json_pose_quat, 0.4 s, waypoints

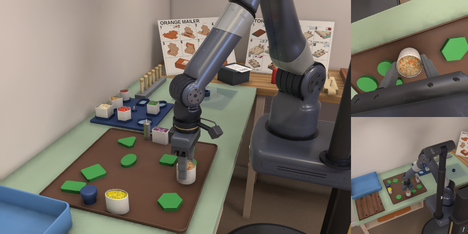R 321 294 40, 0 0 -100, -1 100 0, 52. Base. Camera 112 972 537, 30 -85 -44, -94 -33 0
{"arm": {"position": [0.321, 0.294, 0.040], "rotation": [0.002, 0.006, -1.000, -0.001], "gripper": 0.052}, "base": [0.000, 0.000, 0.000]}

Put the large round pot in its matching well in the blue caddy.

{"arm": {"position": [0.321, 0.294, 0.052], "gripper": 0.038}}
